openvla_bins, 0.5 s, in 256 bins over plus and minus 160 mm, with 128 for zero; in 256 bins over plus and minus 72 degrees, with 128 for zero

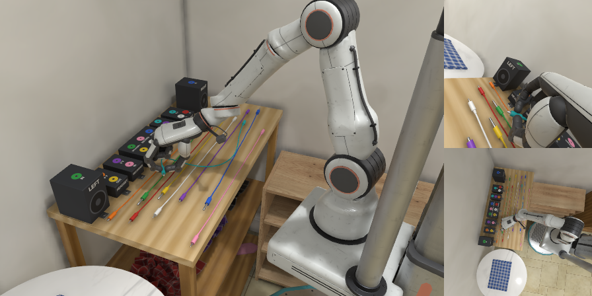R -190 73 1159, -31 83 47, -94 -18 -30, 0, tips 25 53 154, 31 78 156, 9 64 89, -14 62 79, -31 59 72. Base. Camera 1620, 1 -84 -55

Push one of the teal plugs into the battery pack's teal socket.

107 56 205 163 106 132 0 129 129 127 129 126 127 128 128 128 128 128 128 128 128 128 128 128 128
